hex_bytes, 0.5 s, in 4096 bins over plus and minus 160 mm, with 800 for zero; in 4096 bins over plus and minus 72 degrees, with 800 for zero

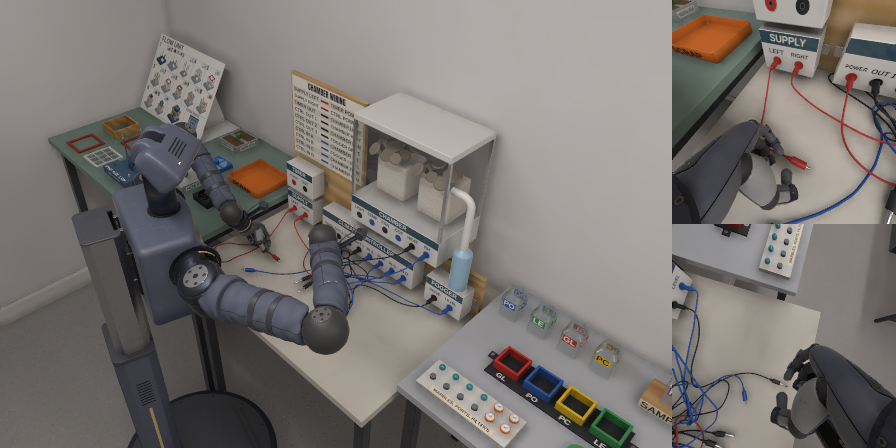R 3 1103 1152, -14 78 61, 38 61 -69, 9, tips 18 30 106, 18 64 108, 7 43 74, -10 40 66, -22 39 60. L -220 1290 1534, 44 85 -28, -5 -29 -96, 11, tips 18 -29 107, 18 -66 108, 6 -44 74, -10 -40 66, -22 -39 59. Base. Camera 2133, 1 61 79, 100 -1 0

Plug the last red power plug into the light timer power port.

800800800800800800E728008008008008008008008008008008008008008008007DC72F79670A762B0BF6E8067FA80880981E8088007FD7FE8028018007FE800813800800800
